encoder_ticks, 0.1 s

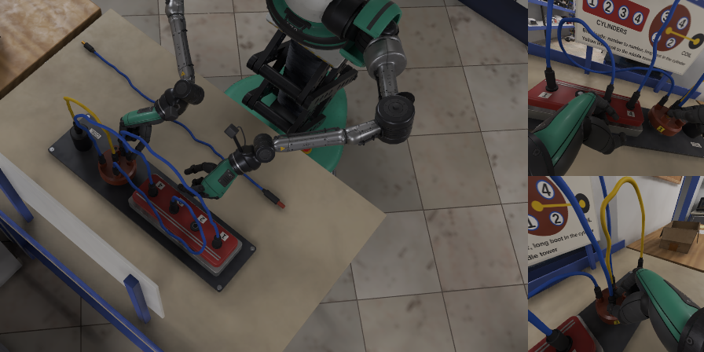R joints 128 11 -116 69 62 -74 141, 753 -67 117, 61 20 -76, 42 -90 10, 2, tips 16 36 124, 15 59 127, 7 45 62, -10 44 55, -22 42 50. L joints 119 44 -109 91 65 -26 107, 708 78 87, 26 -76 -60, -94 -33 0, 15, tips 15 -26 124, 15 -68 126, 7 -44 74, -10 -40 66, -21 -39 60. Torso joints 155. Base. Camera 1178 516 1559, -38 -18 -91, -61 78 10
3501,2173,728,2833,2752,1206,3655,2,16,36,124,15,59,127,7,45,62,-10,44,55,-22,42,50,3407,2554,807,3086,2790,1756,3262,15,15,-26,124,15,-68,126,7,-44,74,-10,-40,66,-21,-39,60,155,0,0,2048

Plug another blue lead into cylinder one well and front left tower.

3491,2172,725,2837,2745,1208,3664,0,19,67,109,22,25,110,7,45,62,-10,44,55,-21,42,50,3407,2553,806,3084,2793,1757,3259,15,15,-26,124,15,-69,125,7,-44,74,-10,-40,66,-21,-39,60,155,0,0,2048
